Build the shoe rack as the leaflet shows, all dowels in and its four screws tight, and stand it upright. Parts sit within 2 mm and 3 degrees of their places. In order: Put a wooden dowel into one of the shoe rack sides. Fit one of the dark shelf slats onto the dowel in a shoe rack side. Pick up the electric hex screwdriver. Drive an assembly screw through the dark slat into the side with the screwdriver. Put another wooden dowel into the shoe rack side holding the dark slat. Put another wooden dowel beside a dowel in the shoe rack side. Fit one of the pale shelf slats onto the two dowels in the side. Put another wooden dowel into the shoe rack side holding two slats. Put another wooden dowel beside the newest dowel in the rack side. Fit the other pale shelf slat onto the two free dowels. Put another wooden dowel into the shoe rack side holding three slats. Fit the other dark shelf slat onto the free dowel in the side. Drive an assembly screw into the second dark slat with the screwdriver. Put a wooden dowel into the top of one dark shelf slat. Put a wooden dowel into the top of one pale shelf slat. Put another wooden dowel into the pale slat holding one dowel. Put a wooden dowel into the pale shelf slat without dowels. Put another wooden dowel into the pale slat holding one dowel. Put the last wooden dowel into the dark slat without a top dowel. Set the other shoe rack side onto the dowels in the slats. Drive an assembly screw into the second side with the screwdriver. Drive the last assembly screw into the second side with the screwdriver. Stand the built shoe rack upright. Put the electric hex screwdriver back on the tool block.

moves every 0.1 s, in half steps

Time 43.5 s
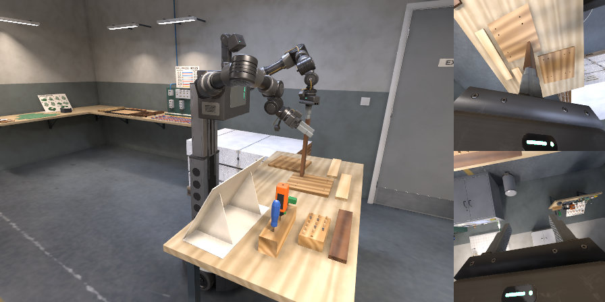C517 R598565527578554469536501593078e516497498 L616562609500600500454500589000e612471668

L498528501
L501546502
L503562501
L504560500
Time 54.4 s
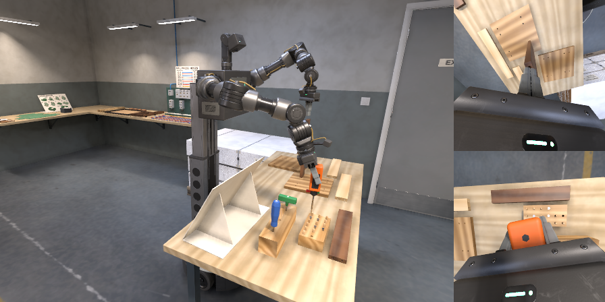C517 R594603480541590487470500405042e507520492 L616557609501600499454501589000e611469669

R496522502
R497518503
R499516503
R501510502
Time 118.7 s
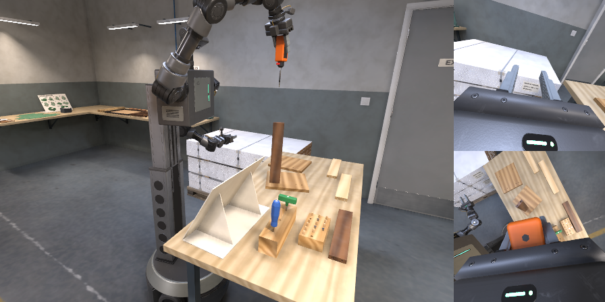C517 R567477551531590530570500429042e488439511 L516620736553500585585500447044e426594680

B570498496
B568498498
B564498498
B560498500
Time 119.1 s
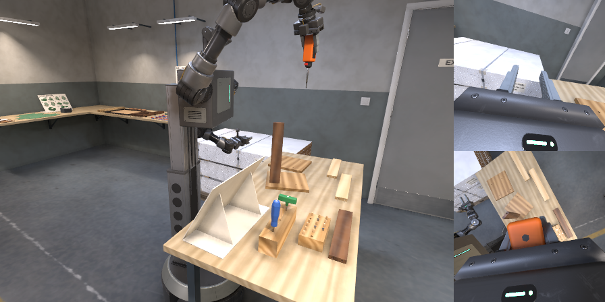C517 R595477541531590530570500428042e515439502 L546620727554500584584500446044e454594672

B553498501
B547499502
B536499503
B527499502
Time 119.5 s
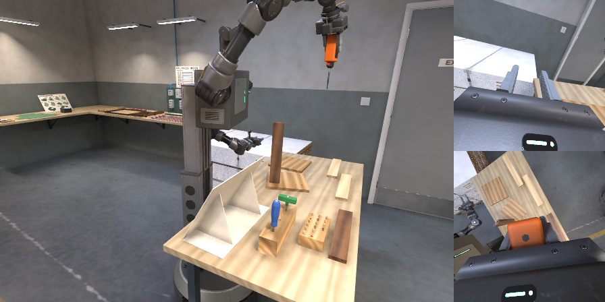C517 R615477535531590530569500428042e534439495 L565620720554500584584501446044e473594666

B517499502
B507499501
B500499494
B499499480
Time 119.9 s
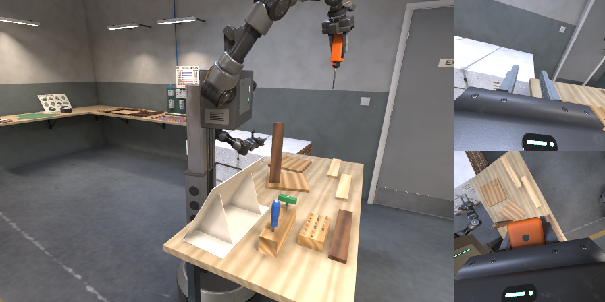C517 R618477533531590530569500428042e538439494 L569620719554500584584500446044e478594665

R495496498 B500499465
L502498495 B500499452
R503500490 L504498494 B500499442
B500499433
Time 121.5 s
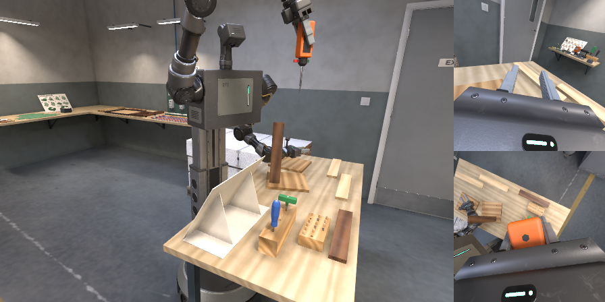C517 R566477470543590507516500401042e478439483 L633620650592500538538500408044e527594657

R503498501
hold
hold
L503502492498502501477 B500500500
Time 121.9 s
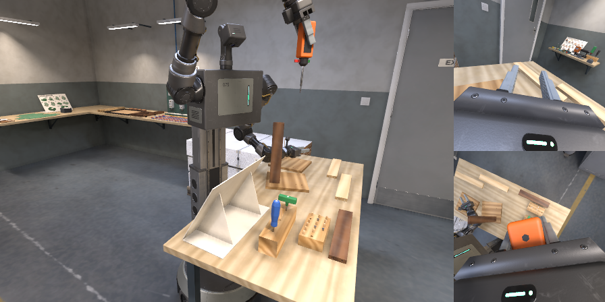C517 R567477470543590507516500401042e479439483 L633620650592500539539500408044e527594658

L508506484496506500500
L519512468492510501500
L529518454489514500500
L537524433486520502500
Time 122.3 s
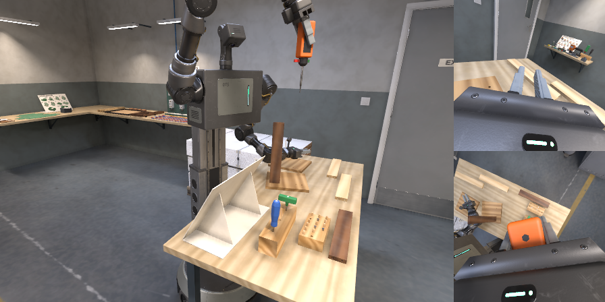C517 R567477470543590507516500401042e479439483 L636622646594502534534497406021e529595657

L542526418483526501500
L548524400479530502500
L547522388477534503500
L542514381479536502500
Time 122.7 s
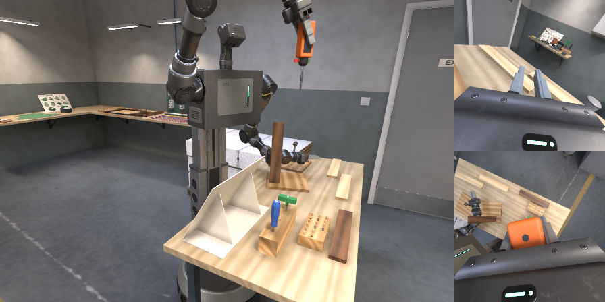C517 R567477470543590507516500401042e479439483 L646627625599506513514483402021e537598656

L536508377479540502500
L531498375479542502500
L524492374481542501500
L514484371484542502500
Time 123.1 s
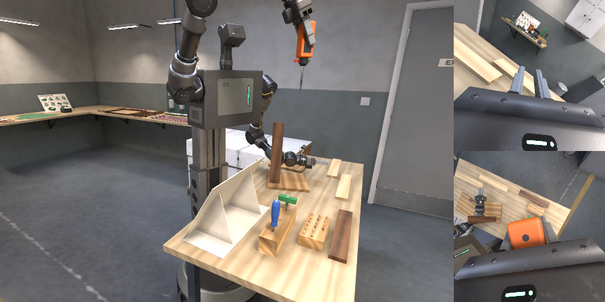C517 R567477470543590507516500401042e479439483 L652627600599507485488470406021e548599655

L505476370484544502500
L497466372486546502500
L487462373486546502500
L478454377487546501500
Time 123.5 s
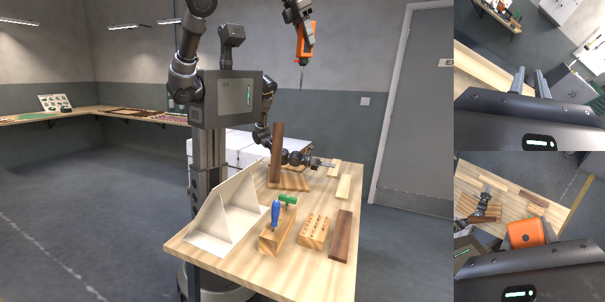C517 R567477470543590507516500401042e479439483 L652622575590505456461460417021e559599656

L469450383489548500500
L458442387491550499500
L448440394493550499500
L439436399493550499500
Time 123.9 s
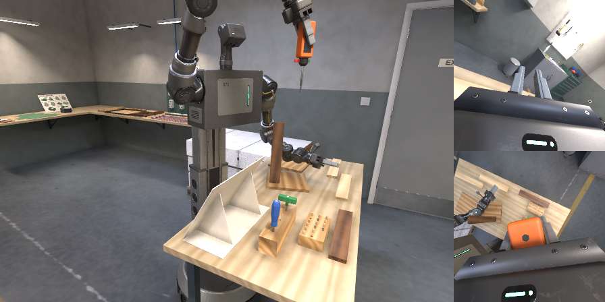C517 R567477470543590507516500401042e479439483 L644611552571501430438455436021e571596657

L429434406496550500500
L419434414497550499500
L412434423500550496500
L403434432502552495500
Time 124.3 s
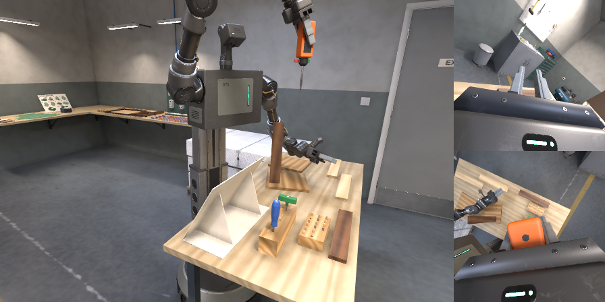C517 R567477470543590507516500401042e479439483 L631600536548499412422454458021e585592658

L398438440502552495500
L392442452504552494500
L386450460508554493500
L382456471510554492500
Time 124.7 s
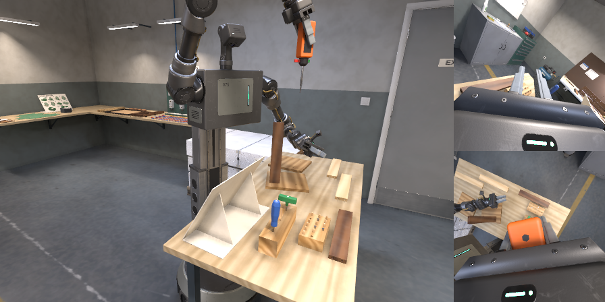C517 R567477470543590507516500401042e479439483 L608588524511501401409459490021e599585657

L381464478511554491500
L381476488515552489500
L386486497516550487500
L389500504517550484500
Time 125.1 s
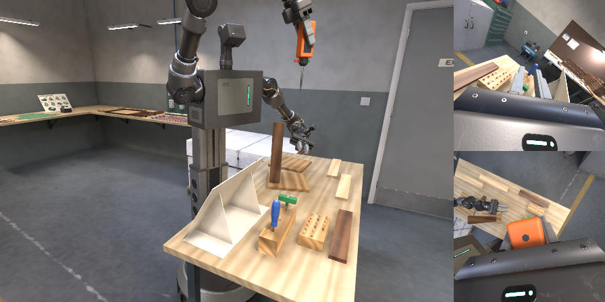C517 R567477470543590507516500401042e479439483 L585582521477511403408465518021e611579651

L397512508519550483500
L406524513520548481500
L418534516522546480500
L431546515525544477500
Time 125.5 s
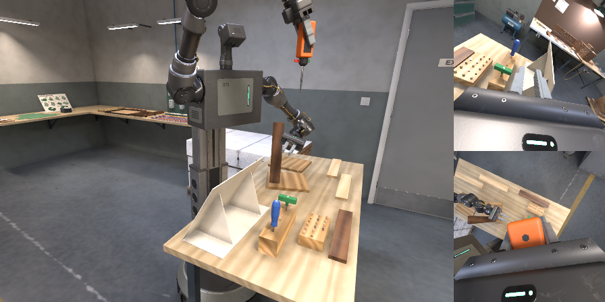C517 R567477470543590507516500401042e479439483 L567587523450528418414472543021e621577639

L445556514526540474500
L461566510527538472500
L474574504528536469500
L492580497529534466500
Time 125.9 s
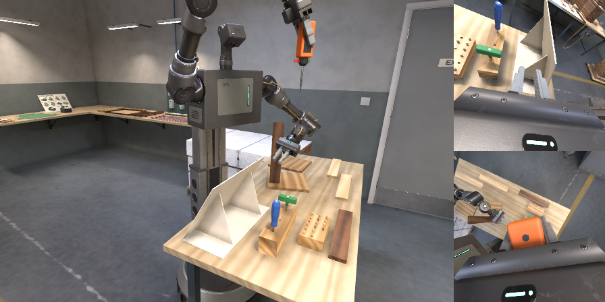C517 R567477470543590507516500401042e479439483 L559598525440548437422477558021e626577621

L509582490529530466500
L524584479531528464500
L537582470530524462500e514472375
L550578458528520458500e520448369
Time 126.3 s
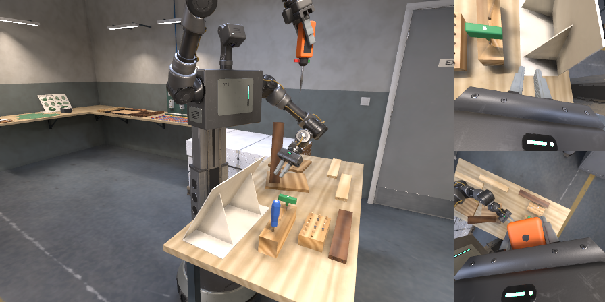C517 R567477470543590507516500401042e479439483 L562616521445575464431483570021e629574599

L561574449527516456500e517428361
L570566439527512456500e507418359
L575558430526510457500e491414357
L578548421524506458500e472420358
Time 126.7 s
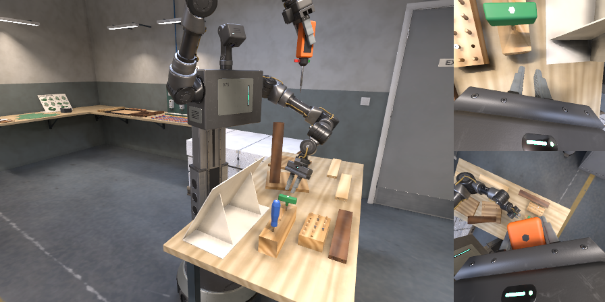C517 R567477470543590507516500401042e479439483 L576631509467593484434489574021e630559571

L573538420520504459500e453430364
L566528423517502463500e443446383
L554520432513500469500e440464406
L539512447508498477500
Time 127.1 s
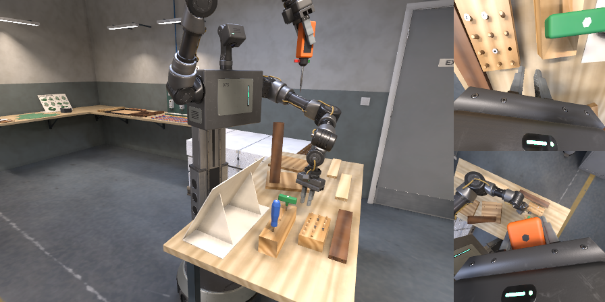C517 R567477470543590507516500401042e479439483 L588637496489599496433496574021e620548548

L525508462507498484500
L514506477504500490500
L505504487
L502502495
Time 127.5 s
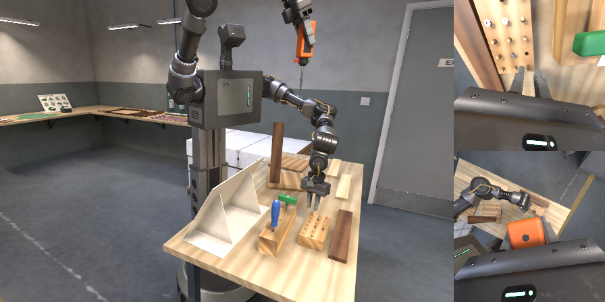C517 R567477470543590507516500401042e479439483 L593638488499600500433499574021e613546540

hold
hold
L498500501
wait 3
L498500501
hold
hold
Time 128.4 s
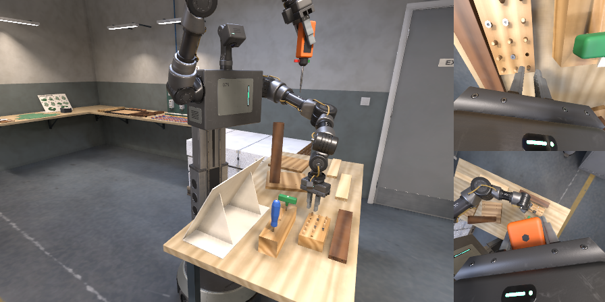C517 R567477470543590507516500401042e479439483 L593638488499600500433500574021e613546540

hold
L501506502499500498500
L503512501
L503518503
L503520503
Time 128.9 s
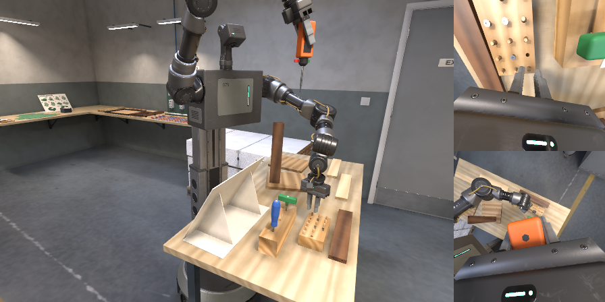C517 R567477470543590507516500401042e479439483 L594640488500600500433500574021e612547540

L501522502
L500518500
L500512500
L500510500
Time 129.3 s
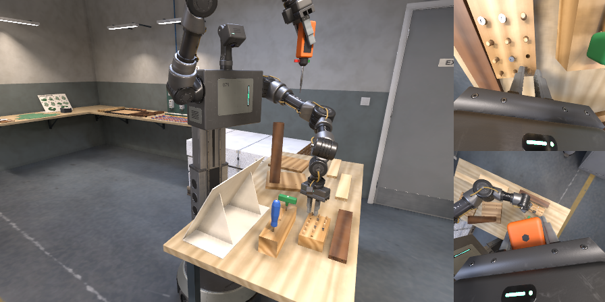C517 R567477470543590507516500401042e479439483 L594644488500600500433500574021e611549540

hold
hold
hold
L498500501500498500479
hold
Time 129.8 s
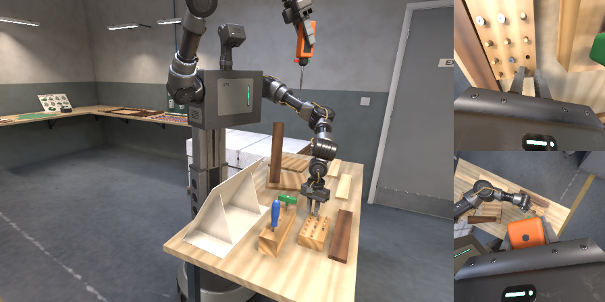C517 R567477470543590507516500401042e479439483 L594645488500600500432500574021e611550540

hold
L500498500
hold
hold
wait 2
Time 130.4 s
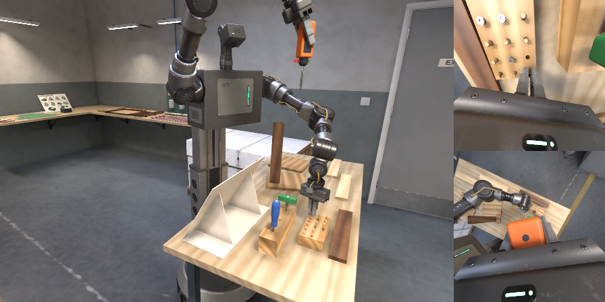C517 R567477470543590507516500401042e479439483 L594645488500600500432500573006e611550540

L500492500
L501480502
L500462504
L501450513502502499500e522466506
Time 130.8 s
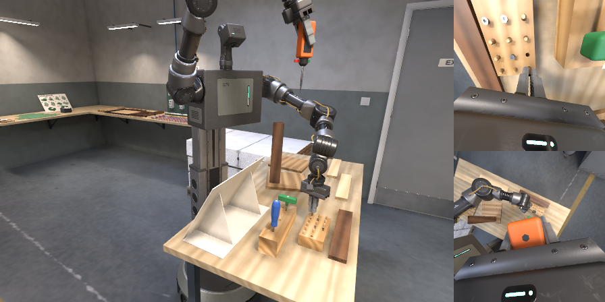C517 R567477470543590507516500401042e479439483 L594642488500600500432500573006e612548541

L506450541503502501500e543452519
L509460574506500504500e559448538
L511470601507500508500e570458560
L514476613507500508500e565464564
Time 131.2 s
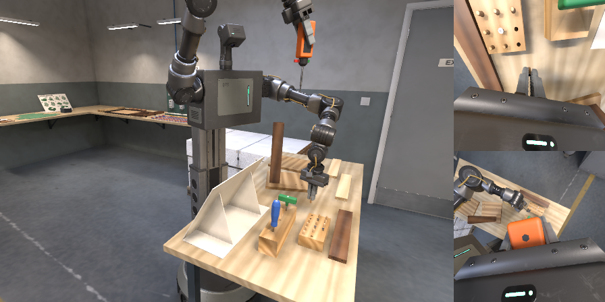C517 R567477470543590507516500401042e479439483 L596632503498600502433497574006e623539547

L513482620507500506500e563474576
L512488625504500505500e561486585
L510498625504500505500e558496595
L508506624502498504500
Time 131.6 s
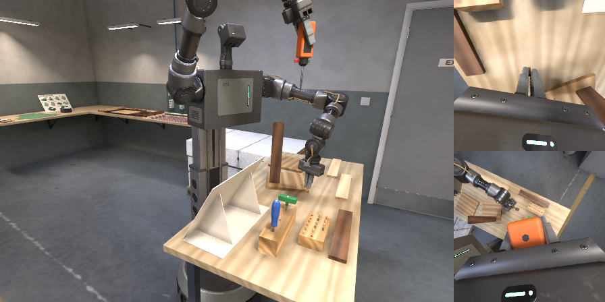C517 R567477470543590507516500401042e479439483 L599631527495600505433493574006e635535564

L507514623
L506522621498500501500
L506528621497500499500
L504530620497500497500
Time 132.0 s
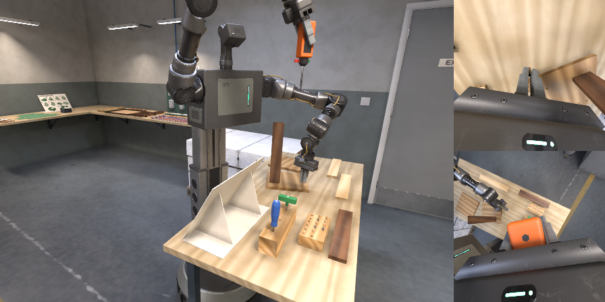C517 R567477470543590507516500401042e479439483 L600635551495600503432494573006e643539584

L504532615496500495500
L502532611496500495500
L502530601498500496500
L502524584498500496500
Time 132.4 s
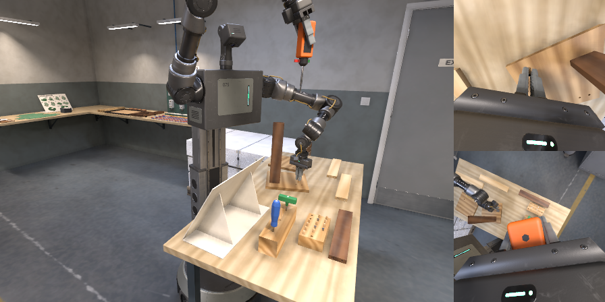C517 R567477470543590507516500401042e479439483 L601641572498600501432498573006e645543604

L502518562498500496500
L500514548
L500508530499502498500
L499504518
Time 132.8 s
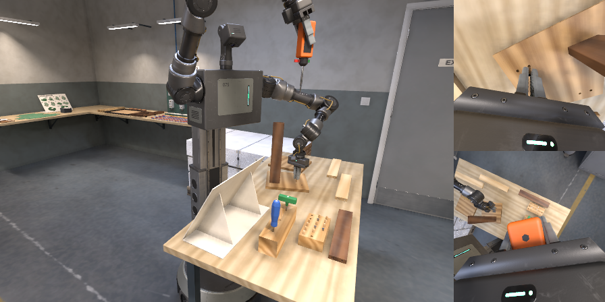C517 R567477470543590507516500401042e479439483 L601644581500600500433500574006e644545615

hold
hold
L500500500
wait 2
L500506500
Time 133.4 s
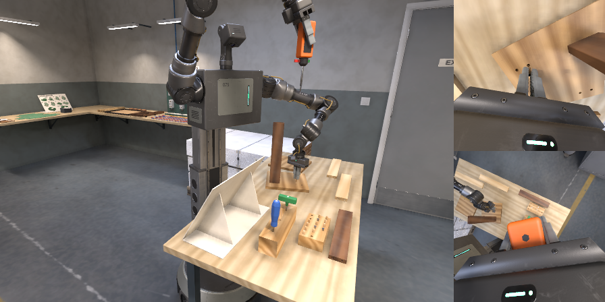C517 R567477470543590507516500401042e479439483 L601644582500600500433500574006e644545616

L502512499
L502514499497498499500
L502512499
L501514502
